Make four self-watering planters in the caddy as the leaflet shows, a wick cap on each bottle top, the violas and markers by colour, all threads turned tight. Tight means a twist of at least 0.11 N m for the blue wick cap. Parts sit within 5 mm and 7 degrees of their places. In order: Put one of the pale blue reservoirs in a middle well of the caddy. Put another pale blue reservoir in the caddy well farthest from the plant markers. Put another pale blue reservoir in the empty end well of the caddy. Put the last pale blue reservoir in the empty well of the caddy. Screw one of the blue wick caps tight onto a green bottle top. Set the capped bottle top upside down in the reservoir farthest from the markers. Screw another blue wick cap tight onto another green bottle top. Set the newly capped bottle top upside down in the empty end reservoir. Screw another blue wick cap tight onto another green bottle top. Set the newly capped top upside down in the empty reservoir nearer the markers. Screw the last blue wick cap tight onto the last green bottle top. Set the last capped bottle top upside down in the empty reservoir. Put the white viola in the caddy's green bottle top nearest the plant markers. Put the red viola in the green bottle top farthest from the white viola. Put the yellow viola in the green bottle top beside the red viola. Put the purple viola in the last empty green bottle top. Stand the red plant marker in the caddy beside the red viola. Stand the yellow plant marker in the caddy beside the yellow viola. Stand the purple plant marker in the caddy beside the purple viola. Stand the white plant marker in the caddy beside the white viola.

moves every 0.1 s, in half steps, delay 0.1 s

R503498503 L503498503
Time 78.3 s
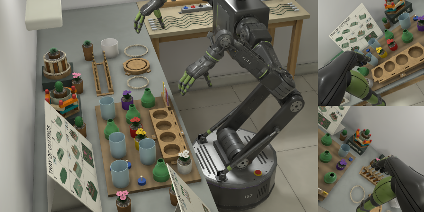C537 R478740722500600500404500473096t515488623i521606624m504606625r487607622l472604602e490707804 L523759630500600501597499526096t515512623i521394624m504394625r487393622l472396602e605757628

B500502500
L500496503 B501507499
R501498501 B503515499
B504523498
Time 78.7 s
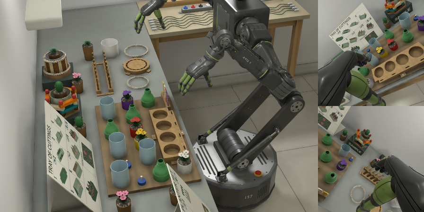C537 R478740721500600500404500473096t515488623i521606624m504606625r487607622l472604602e490707803 L523758629501600501597499526096t515512623i521394624m504394625r487393622l472396602e605757627

B505530498
B506536497
B508541497
B508546496
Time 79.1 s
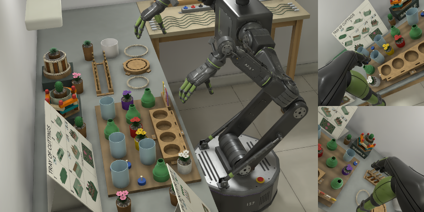C537 R479740707500600500404500474096t515488623i521606624m504606625r487607622l472604602e492707791 L523759615501600501597499525096t515512623i521394624m504394625r487393622l472396602e605757614

B509550496
B509554496
B510556496
B510557496
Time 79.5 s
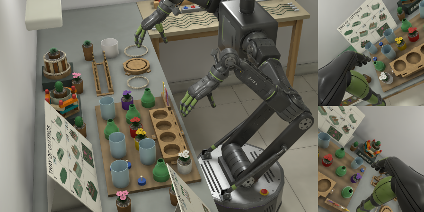C537 R480740685500600500403500475096t515488623i521606624m504606625r487607622l472604602e494707770 L523759593501600501597499524096t515512623i521394624m504394625r487393622l472396602e605757592

B510558496
B510558495
B510557495
B510554496
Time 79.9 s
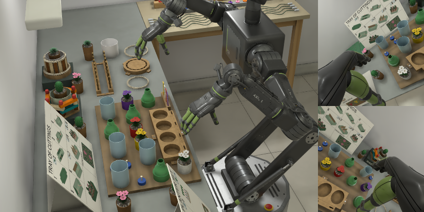C537 R482740661500600500403500476096t515488623i521606624m504606625r487607622l472604602e497707746 L523759568501600501597499523096t515512623i521394624m504394625r487393622l472396602e605757566

B509551496
B508546496
B507542497
B506536498
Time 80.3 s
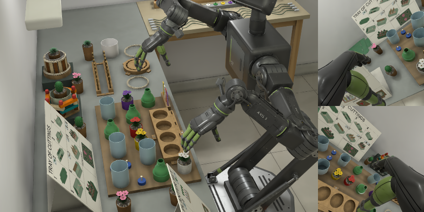C537 R482740640500600500403500477096t515488623i521606624m504606625r487607622l472604602e498707724 L523759546501600501598499521096t515512623i521394624m504394625r487393622l472396602e605756543

B505530498
B504523498
B503516498
B502509499
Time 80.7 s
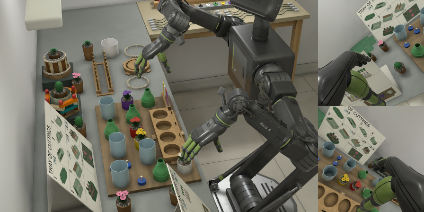C537 R483740628500600500402500478096t515488623i521606624m504606625r487607622l472604602e499707711 L523759534501600501598499521096t515512623i521394624m504394625r487393622l472396602e605756529

hold
hold
hold
hold
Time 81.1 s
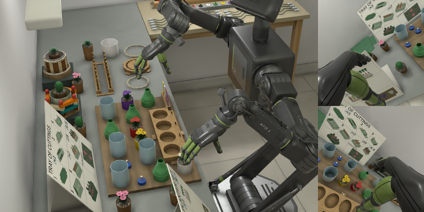C537 R483740628500600500402500478096t515488623i521606624m504606625r487607622l472604602e500708709 L523758534501600501598499521096t515512623i521394624m504394625r487393622l472396602e604756527

hold
hold
hold
hold
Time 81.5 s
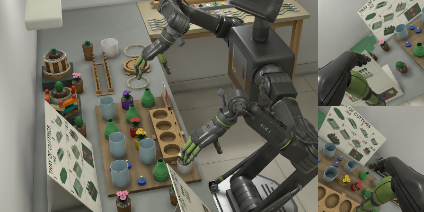C537 R483740627500600500402500478096t515488623i521606624m504606625r487607622l472604602e500707708 L523759533501600501598499521096t515512623i521394624m504394625r487393622l472396602e604757527

R502498504 E499500
E483504
E455510
E424517
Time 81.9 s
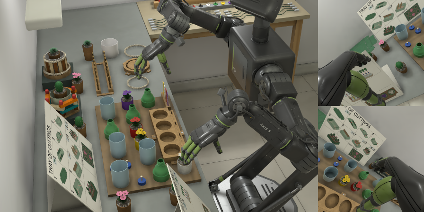C537 R483740627500600500402500478096t515488623i521606624m504606625r487607622l472604602e500707708 L523759533501600501598499521096t515512623i521394624m504394625r487393622l472396602e604756527

E406521
E408521
E432516
hold
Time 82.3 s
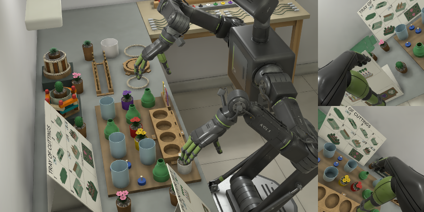C537 R483740627500600500402500478096t515488623i521606624m504606625r487607622l472604602e500707708 L523759533501600501598499521096t515512623i521394624m504394625r487393622l472396602e604756527

hold
hold
hold
hold
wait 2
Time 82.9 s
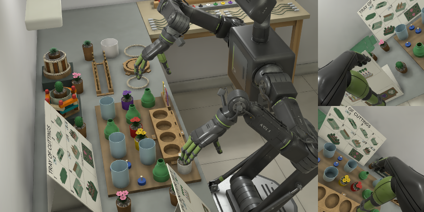C537 R483740627500600500402500478096t515488623i521606624m504606625r487607622l472604602e500707708 L523759533501600501598499521096t515512623i521394624m504394625r487393622l472396602e604757527

hold
Ri501500500r500489501l500498501
Ri502500500m501500500r500458494l502476507
Rm502500500r502436467l506446496
Ri502500500m502500500r503448447l507438468
Rr502477454l504461454
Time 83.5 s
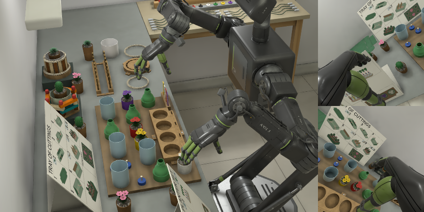C537 R483740627500600500402500478096t515488623i523605624m505606625r488551604l476564606e500707708 L523759533501600501598499521096t515512623i521394624m504394625r487393622l472396602e604757527

Rr501497475l502488462
Rr500500493
Rt500501500i500499500m500499500r500499497l501500495
R494498499t500512501i500492501m500488500l500500498
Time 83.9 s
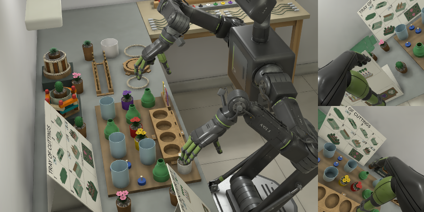C537 R483740627500600500402500478096t515488623i524605624m506606625r490540568l479539561e500707708 L523759533501600501598499521096t515512623i521394624m504394625r487393622l472396602e604757527

R481498493500498500500
R463498484500496500500t500507501i500493501m500495500l500500499
R443498473500494500500t500501500i500499500m501500500
R430504466500494500500t500508501i500494501m500496500r500501498l501500498
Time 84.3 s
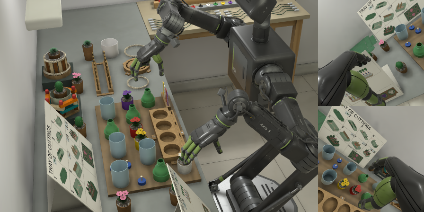C537 R477740624500600500403500476083t515498624i524597626m506597625r490540567l478539560e499708707 L523759533501600501598499521096t515512623i521394624m504394625r487393622l472396602e604756527

R424514465500494502500t500501500i500499500m500499500r500500499l501500500
R432530468500494502500t500510501i500496501m500495500r500500499l500500499
R443550473498494501500t500497500i500500499m500501500r500500501l500500501
R454570478498494501500m500500499
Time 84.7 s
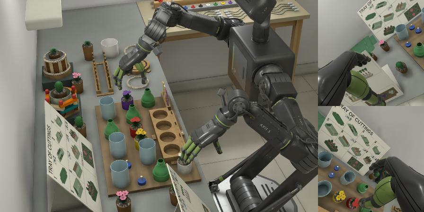C537 R461745616500600501404501472074t515504625i524594626m506594625r490540565l479539559e498713699 L523759533501600501598499521096t515512623i521394624m504394625r487393622l472396602e604756527

R463584484i500501499m500501500
R467590485500498502500
R468590486500496502500
R468592486
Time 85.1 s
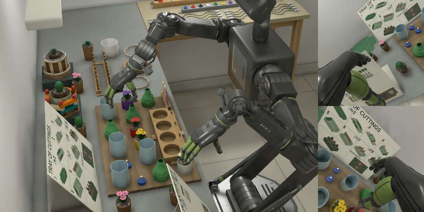C537 R452764612500600501405500469079t515500625i524594625m506594625r490540566l479539560e496723695 L523759533501600501598499521096t515512623i521394624m504394625r487393622l472396602e604757527

R468592486498498500500
R472586487498496500500
R478578490
R485562494
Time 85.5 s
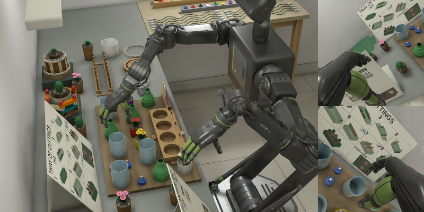C537 R445784609501600500406501466079t515500625i524594625m506594625r490540566l479539560e494734691 L523759533501600501598499521096t515512623i521394624m504394625r487393622l472396602e604757527

R492544498500500502500
R498522501
R500506502
hold
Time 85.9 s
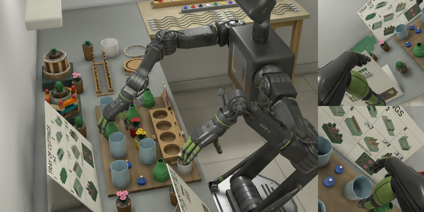C537 R443792608500600500406500466079t515500625i524594625m506594625r490540566l479539560e495740689 L523759533501600501598499521096t515512623i521394624m504394625r487393622l472396602e604757527

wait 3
R503496505
R503494505
R503494505
hold
